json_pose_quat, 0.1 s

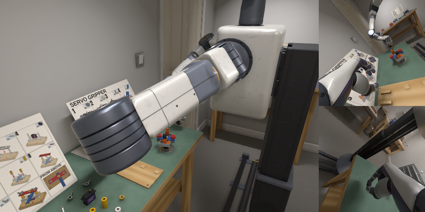R 377 -178 59, 6 21 -98, -95 32 1, 4, tips 15 34 124, 16 62 125, 7 45 62, -10 43 56, -22 42 51. L 422 225 162, 13 -38 -92, -27 87 -40, 30, tips 15 -24 125, 23 -69 126, 7 -69 125, -10 -41 66, -21 -39 60. Base. Camera -71 757 596, 48 -78 -39, -86 -52 -1
{"right": {"position": [0.377, -0.178, 0.059], "rotation": [0.087, -0.579, 0.808, 0.070], "gripper": 0.004, "thumb": [0.015, 0.034, 0.124], "index": [0.016, 0.062, 0.125], "middle": [0.007, 0.045, 0.062], "ring": [-0.010, 0.043, 0.056], "little": [-0.022, 0.042, 0.051]}, "left": {"position": [0.422, 0.225, 0.162], "rotation": [0.034, -0.149, 0.967, -0.203], "gripper": 0.030, "thumb": [0.015, -0.024, 0.125], "index": [0.023, -0.069, 0.126], "middle": [0.007, -0.069, 0.125], "ring": [-0.010, -0.041, 0.066], "little": [-0.021, -0.039, 0.060]}, "base": [0.000, 0.000, 0.000]}

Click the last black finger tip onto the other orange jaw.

{"right": {"position": [0.381, -0.171, 0.058], "rotation": [0.018, -0.606, 0.795, 0.022], "gripper": 0.000, "thumb": [0.016, 0.048, 0.120], "index": [0.017, 0.049, 0.121], "middle": [0.006, 0.045, 0.063], "ring": [-0.010, 0.043, 0.055]}, "left": {"position": [0.421, 0.225, 0.162], "thumb": [0.015, -0.024, 0.124], "ring": [-0.010, -0.040, 0.066], "little": [-0.021, -0.039, 0.059]}}
